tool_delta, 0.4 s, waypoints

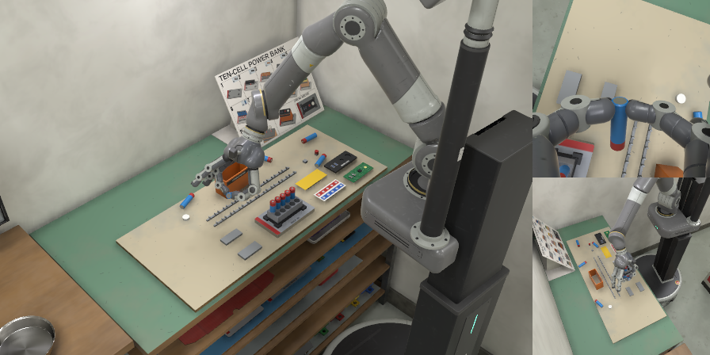R -110 1110 1279, -37 84 -39, -83 -12 54, 10, tips 0 -19 158, 30 98 175, 0 14 160, -30 95 176. Base. Camera 1278, 0 63 77, 100 0 0

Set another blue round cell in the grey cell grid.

R472451447499546498490t500508496i500497501m500485492r500500500 B500500500
